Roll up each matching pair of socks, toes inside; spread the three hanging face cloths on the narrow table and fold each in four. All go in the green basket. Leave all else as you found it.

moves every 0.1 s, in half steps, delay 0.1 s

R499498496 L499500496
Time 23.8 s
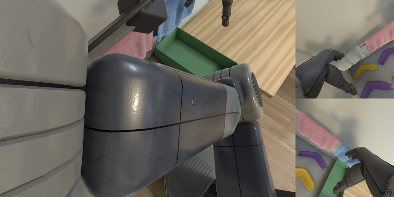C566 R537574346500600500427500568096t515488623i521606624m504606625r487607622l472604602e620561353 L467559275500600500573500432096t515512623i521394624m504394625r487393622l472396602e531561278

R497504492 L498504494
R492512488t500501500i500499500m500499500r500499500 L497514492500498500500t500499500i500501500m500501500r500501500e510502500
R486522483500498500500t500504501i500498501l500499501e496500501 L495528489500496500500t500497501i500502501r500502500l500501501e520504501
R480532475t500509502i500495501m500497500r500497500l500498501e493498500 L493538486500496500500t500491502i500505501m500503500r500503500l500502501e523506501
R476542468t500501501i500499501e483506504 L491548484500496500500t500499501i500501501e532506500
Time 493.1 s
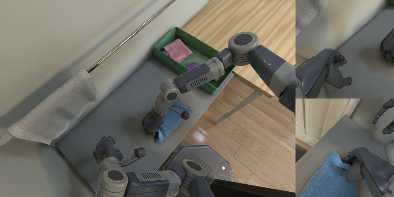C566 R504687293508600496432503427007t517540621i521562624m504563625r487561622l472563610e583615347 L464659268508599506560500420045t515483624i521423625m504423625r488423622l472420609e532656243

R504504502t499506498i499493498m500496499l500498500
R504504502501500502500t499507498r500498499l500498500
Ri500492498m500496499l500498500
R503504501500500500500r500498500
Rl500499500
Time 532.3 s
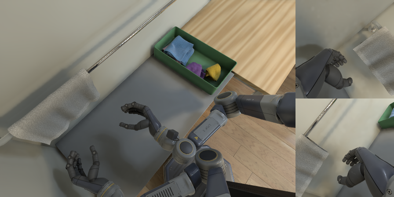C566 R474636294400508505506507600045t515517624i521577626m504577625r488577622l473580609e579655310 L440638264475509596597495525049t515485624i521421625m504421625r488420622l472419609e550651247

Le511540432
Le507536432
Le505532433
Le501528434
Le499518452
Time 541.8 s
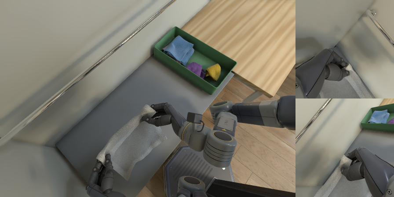C566 R494625289407537499512531594000t516544622i521559625m504558625r488554622l473556609e573656299 L463624257495537593594470517000t514462625i522449626m504449626r488453622l473451609e532662229

hold
hold
hold
hold
hold
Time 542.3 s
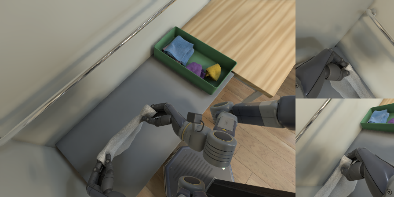C566 R493625289407537499512531594000t516544622i521559625m504558625r488554622l473556609e573656299 L463624257495537593594469517000t514462625i522449626m504449626r488453622l473451609e532662230

hold
hold
hold
hold
hold
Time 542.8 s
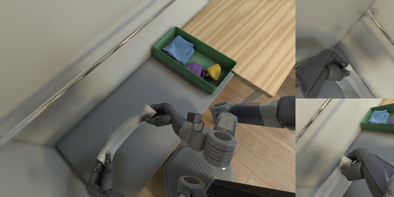C566 R493625289407537499512531594000t516544622i521559625m504558625r488554622l473556609e573656299 L463624257495537593594469517000t514462625i522449626m504449626r488453622l473451609e532662230

hold
hold
hold
hold
hold
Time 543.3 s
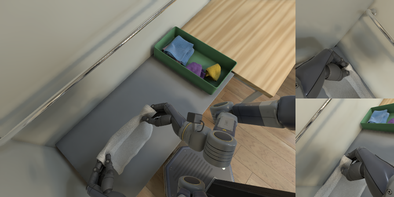C566 R493625289407537499512531594000t516544622i521559625m504558625r488554622l473556609e573656299 L463624257495537593594469517000t514462625i522449626m504449626r488453622l473451609e532662230

hold
hold
hold
hold
hold
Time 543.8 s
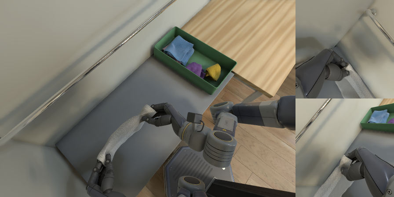C566 R493625289407537499512531594000t516544622i521559625m504558625r488554622l473556609e573656299 L463624257495537593594469517000t514462625i522449626m504449626r488453622l473451609e532662230

hold
hold
hold
hold
hold
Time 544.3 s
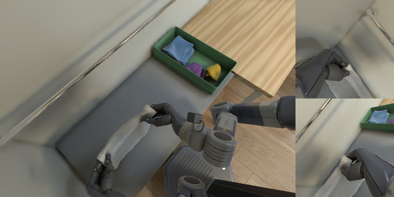C566 R493625289407537499512531594000t516544622i521559625m504558625r488554622l473556609e573656299 L463624257495537593594469517000t514462625i522449626m504449626r488453622l473451609e532662230

hold
hold
hold
hold
hold
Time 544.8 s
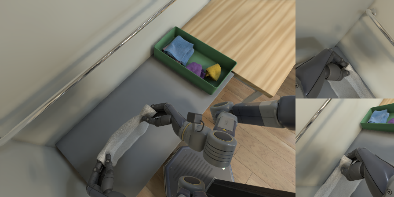C566 R493625289407537499512531594000t516544622i521559625m504558625r488554622l473556609e573656299 L463624257495537593594469517000t514462625i522449626m504449626r488453622l473451609e532662230

hold
hold
hold
hold
hold
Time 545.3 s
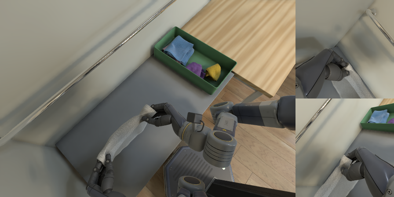C566 R493625289407537499512531594000t516544622i521559625m504558625r488554622l473556609e573656299 L463624257495537593594469517000t514462625i522449626m504449626r488453622l473451609e532662230

hold
hold
hold
hold
hold
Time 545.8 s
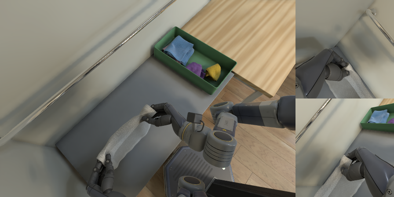C566 R493625289407537499512531594000t516544622i521559625m504558625r488554622l473556609e573656299 L463624257495537593594469517000t514462625i522449626m504449626r488453622l473451609e532662230

hold
hold
hold
hold
R509498506 L509498506
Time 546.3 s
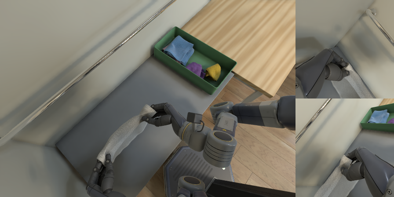C566 R493625289407537499512531594000t516544622i521559625m504558625r488554622l473556609e573656299 L463624257495537593594469517000t514462625i522449626m504449626r488453622l473451609e532662230

R516498516 L516498516
R522498526499500498500 L524498525499500498500
R528498534 L528498534
R532498543499500498500 L532498543499500498500
R534496547 L533496548499500498500
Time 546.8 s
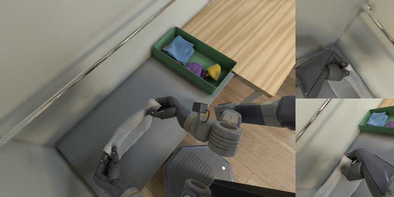C566 R499625297408538499512531594000t516544622i521559625m504558625r488554622l473556609e580658301 L469624265496538592593468517000t514462625i522449626m504449626r488453622l473451609e537663225

R534496550497500499500 L534496550497500499500
R531496552496500498500e530508509 L532498551496500498500
R529496553e525504512 L529496553498500497500
R527494554498500497500e521504510 L526494555498500497500
R524494556e517502508 L524494556
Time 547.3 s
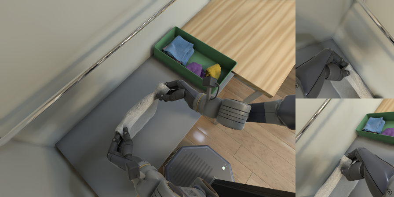C566 R507624312409540498512534593000t516544622i521559625m504558625r488554622l473556609e588661302 L477623280497541591592466519000t514462625i522449626m504449626r488453622l473451609e542662229

R521494556498502497500e515500511 L522494557499500498500
R517496556498502497500e512498514 L520496557498500497500
R514496556498500497500 L514496556498500497500
R511496558 L510498556
R508496558 L507498556
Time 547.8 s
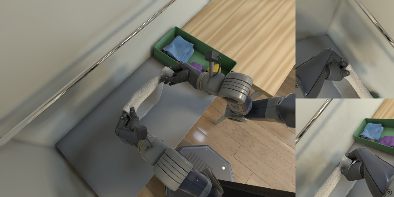C566 R511623328410543497513535593000t516544622i521559625m504558625r488554622l473556609e591660306 L481623297497543590592465519000t514462625i522449626m504449626r488453622l473451609e545658237

R502500557 L502500557
R498500557 L500500556
R493500553 L492500552500500500500
R487500548 L484500547
R479502541501500502500 L478502542
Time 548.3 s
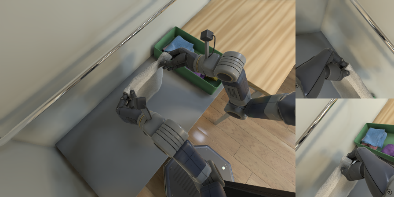C566 R509623344410543497513535593000t516544622i521559625m504558625r488554622l473556609e592659310 L479623313498543590592465519000t514462625i522449626m504449626r488453622l473451609e546654244

R472504536502500503500 L473504535504500502500
R468506534504500502500 L469506533505500504500
R468506531505502504500 L467508533505500504500
R468506531503502505500e498494511 L468508531
R471508532503500505500e499494513 L469508529502500503500
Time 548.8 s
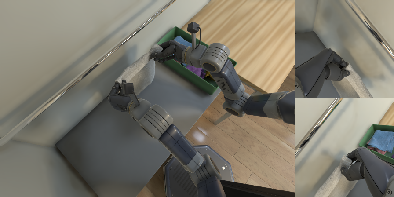C566 R500625354408540498513533593000t516544622i521559625m504558625r488554622l473556609e590657313 L470625323497540591592466518000t514462625i522449626m504449626r488453622l473451609e543651248

R473510528505500504500 L472510526503500505500
R475510524 L475512524505500504500
R476510521502500503500 L476510521505500504500
R477512520503500505500 L476512519
R483514514 L481514515502500503500
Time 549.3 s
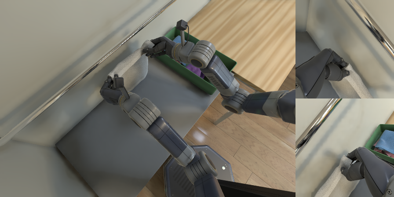C566 R493628362407537499511531594000t516544622i521559625m504558625r488554622l473556609e589656314 L463628330496537593594469517000t514462625i522449626m504449626r488453622l473451609e539650250

R490516510503500501500 L488516511
R498518501499500498500 L498518501499498498500
R507520493494500495500 L508520490495498493500
R514522485493502493500 L515522483493500493500
R518524480493502493500 L518526480492500491500e511504495
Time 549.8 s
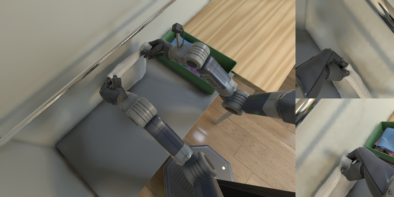C566 R493634362408540498513533593000t516544622i521559625m504558625r488554622l473556609e590657312 L463634330496540592593467518000t514462625i522449626m504449626r488453622l473451609e540652248

R519528478490500490500 L520528479490500490500e513502494
R521528478489500488500 L521528478489500491500
R525530473489500488500 L524530474488500489500
R529534471489500488500 L529532471488500489500
R530532470491500487500 L530532470488498489500
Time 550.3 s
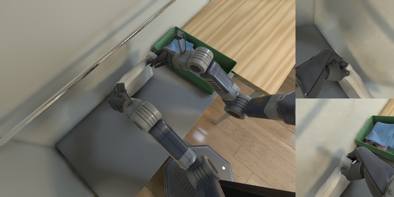C566 R499643356413549494517541590000t516544622i521559625m504558625r488554622l473556609e593660308 L469643324501549587589460522000t514462625i522449626m504449626r488453622l473451609e543654245

R530534470490502485500 L530534470487498487500
R530534470488502486500 L529534468487500487500
R529534468488500486500 L530534470487500487500
R529534468488500486500 L530534470487498487500t503478492
R529534471488502486500e512506492 L529534471488498489500
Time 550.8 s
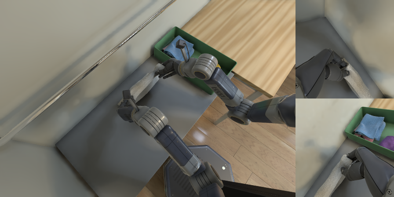C566 R508654348420559490524547585000t515544622i521559625m504558625r488554622l473556609e596662303 L478653316506559580583453529000t514462625i522449626m504449626r488453622l473451609e545656239

R529534471490502485500 L529534471486500490500
R529532471490502485500 L529534471485500489500
R529532471488500486500 L529534471487498487500
R527532472488500486500 L529532471487498487500
R526532475490502485500 L528530474485500489500
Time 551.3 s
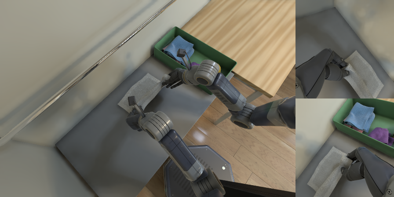C566 R516664340429568484532552579000t515544622i521559625m504558625r488554622l473556609e599664299 L486663308512568572577448537000t514462625i522449626m504449626r488453622l473451609e547659234

R524530474490502485500 L524532474486500490500
R524530474490500485500 L524532474486498490500
R525530476491500487500 L525530476488498489500
R523528477491500487500 L523528477488500489500
R521526478491502487500 L521526478486500490500
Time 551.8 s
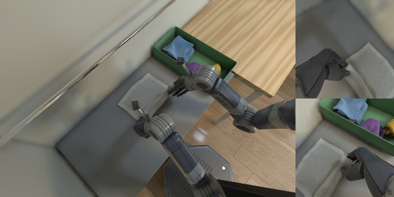C566 R523673333438575478539554574000t515544622i521559625m504558625r488554622l473556609e601665295 L493672301519575563571446544000t514462625i522449626m504449626r488453622l473451609e547660230

R520526479491502487500 L520526479486500490500
R520526479491500487500 L520524479488500489500
R520524479491500487500 L518522480489498491500
R519522482492500488500 L518522480490498492500
R518520483493500490500 L516520482490500492500
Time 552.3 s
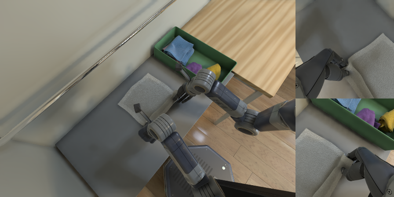C566 R529680328447580472547555569000t515544622i521559625m504558625r488554622l473556609e602665293 L499680296525580554566445551000t514461625i522449626m504449626r488453622l473451609e548661228

R516518484493500490500 L516518484490500492500
R513514487493500490500 L514516485491500494500
R511512488493500493500 L511514488493500493500
R509508492495500496500 L508510490494500495500
R507506493498500497500 L505504494
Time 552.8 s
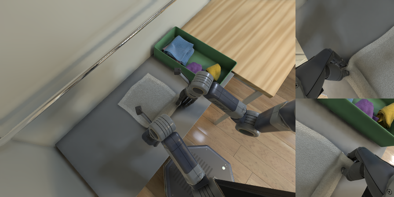C566 R533684324453582467551556566000t515544622i521559625m504558625r488554622l473556609e603666292 L502684292530582548562445556000t514461625i522449626m504449626r488453622l473451609e548661228

L504500495
L502500496
hold
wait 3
R503498498 L502498496t503480493i498510496m501506497l500499500
R504496495 L504496495t502488496i498505498m500502498r500497500l499496500
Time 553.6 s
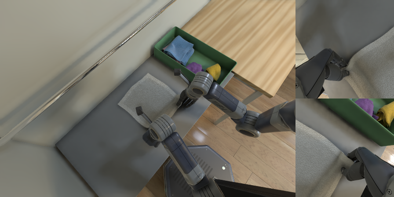C566 R533685324454582467551555566000t515544622i521559625m504558625r488554622l473556609e603666291 L503684292530582548562445556000t514461625i522449626m504449626r488453622l473451609e548662227

R507496493501502497500t501505498i500494498m500497499 L504496492498500501500t502499499i499496500m500495499r500489501l499491500
R509496492t501504499 L506496491i499497499m500497499r500492500l498493500
R510494493502500499500t501501500i500496499m500499499r500502500l500501500 L508494490t502506499i499490499m500490499r500488500l500491500
R509494496t501493502i499501500m500502500r500506500l500506500 L505494489498500501500t501502499i499495499m500496499r500498499l501496500
R509496499503500498500t500487502i499505500m500506500r500508499l499509500 L500496490t501509499i500490500m500492500r500493499l500493500
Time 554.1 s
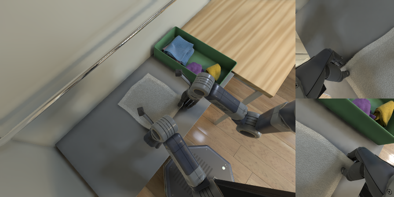C566 R535684323455583467553554566000t515543622i522559625m504558625r488555622l473557609e604666290 L504683290530583547563446556007t515464625i521442625m504442625r488441622l472441609e548662226

R510496500t500488502i500504500m500504500r500507500l500507500 L498496489497500502500t500505500i500496500m500497500r500497500l501495500
R511496505503500498500t500488501i500508500m500507500r500509500l500508500 L494496487t500508500i500493500m500493500r500492500l500492500
R513496508503500498500t500495500i500504500m500503500r500505500l500504500 L493496486498500504500t500504500i500497500r500495500
R513496508503500498500t500493500i500507500m500507500r500507500l500507500 L490496485t500506500i500494500m500493500r500493500l500492500
R514496510502500496500t500497500i500503500m500504500r500503500l500504500 L490496485497500502500i500497500m500496500r500496500l500495500
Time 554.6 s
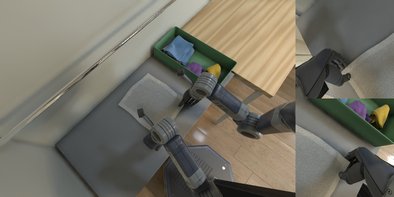C566 R538683325457585470554551567024t515527624i521567625m504566625r488567622l472569609e604666290 L502682287527585545564449558025t515473624i521433625m504433625r488433622l472431609e547663225

R512494511502502496500t500494500i500506500m500506500r500506500l500506500 L488494486495498503500t500506500i500494500m500495500r500494500l500494500e505496507
R510492510505502497500l500504500 L490492490
R506494505 L495494493498500501500
Re490502490
R502498499e486502483
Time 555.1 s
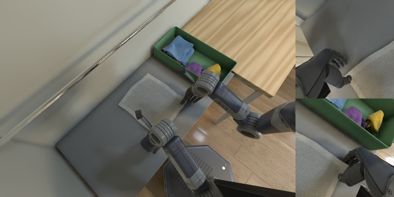C566 R540682327458587472556548568036t515522624i521573625m504572625r488573622l473575609e603666289 L500681285526587543564452559036t515479624i521427625m504428625r487427622l472425609e547662226

Re489502483
Re488500486
Re488500486
Re488500486
Re488500486
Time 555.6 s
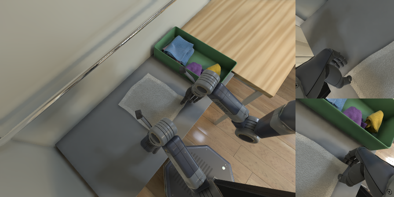C566 R540682327459587472556548568036t515521624i521573625m504572625r488573622l473575609e600666285 L500681285526587542564452559036t515479624i521427625m504428625r487427622l472425609e547662226

Re488500486
Re488498486
Re488498486
Re487498485
Re486498483
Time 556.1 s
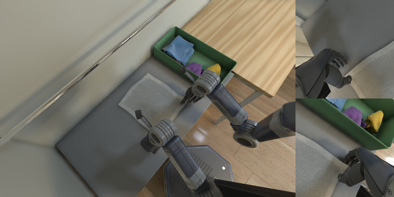C566 R540682327459587472555548568036t515521624i521573625m504572625r488573622l473575609e597666280 L500681285526587543564452559036t515479624i521427625m504428625r487427622l472425609e547662226

Re486498483
Re484498484
Re482496481
Re480494477
Re479494476
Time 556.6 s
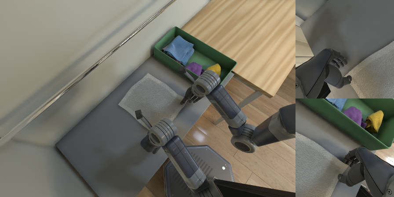C566 R540682327458587472556548568036t515521624i521573625m504572625r488573622l473575609e593665275 L500681285526587543564452559036t515479624i521427625m504428625r487427622l472425609e547662226

Re475494474
Re471490471
Re467486467
Re464484464
Re458480461
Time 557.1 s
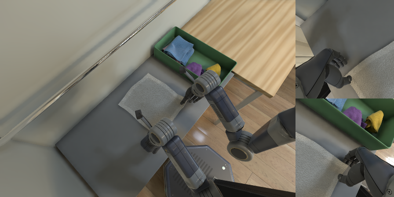C566 R540682327458587472555548568036t515521624i521573625m504572625r488573622l473575609e585662266 L500681285526587543564452559036t515479624i521427625m504428625r487427622l472425609e547662226

Re453474457
Re449466457
Re446460457
Rt500499500i500501500m500501500r500501500l500501500e445456458 Lt500501500i500499500m500498500r500499500l500498500
R502492503502500499500t500498500m500502500r500502500l500502500e452460472 L496494498499500503500
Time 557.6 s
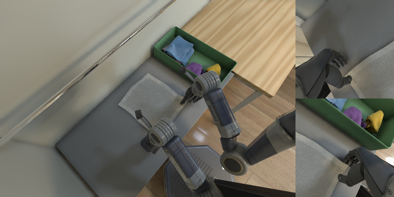C566 R540682327458587472555548568036t515521624i521573625m504572625r488573622l473575609e571652254 L500681285526587543564452559037t515479624i521427625m504428625r487427622l472425609e547662226

R504482509505500497500r500501500l500501500e464474490 L489482495496500505500t500502500r500499500
R503480512504502495500t500498500i500501500m500502500r500502500l500502500e477486501 L488478496i500499500m500499500r500499500
R502484511502502496500r500501500l500501500e486494507 L492484498497498502500r500499500
R501490504502500499500e493498505 L496490498
hold
